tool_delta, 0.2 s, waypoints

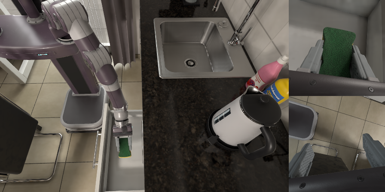R -595 450 299, 40 92 -3, 43 -21 -88, 94. L -89 839 182, 9 63 -77, -99 1 -10, 50. Camera 1552, 1 86 51, 100 -2 0

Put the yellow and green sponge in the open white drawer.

R500499500500500500500 L465500551500500500499
